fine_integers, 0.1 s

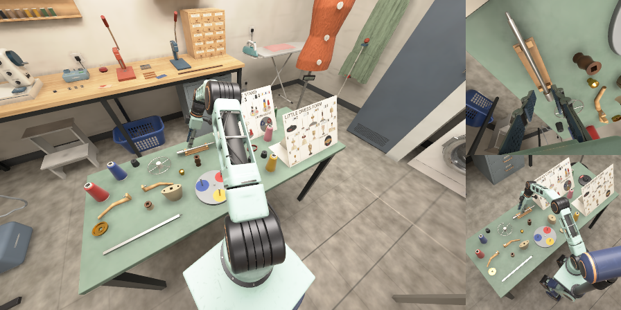R 671 -120 82, 11 37 -92, -94 35 3, 40. Base. Camera -17 87 705, 53 -41 -74, -61 -79 0
67133,-12039,8152,-15963,23157,3542,3996,0,0,0

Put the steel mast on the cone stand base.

67151,-12179,6452,-17136,22395,3522,4000,-1,16,0
